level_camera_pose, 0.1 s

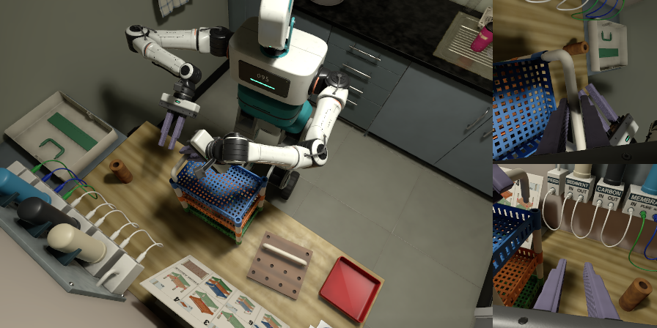R -268 892 550, -33 50 -80, -93 0 38, 28. L -174 805 463, -60 71 37, -60 -71 37, 20. Base. Camera 1163, 1 88 47, 100 -1 0
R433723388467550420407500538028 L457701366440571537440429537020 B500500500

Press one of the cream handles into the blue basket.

L454703368439570538441428536000
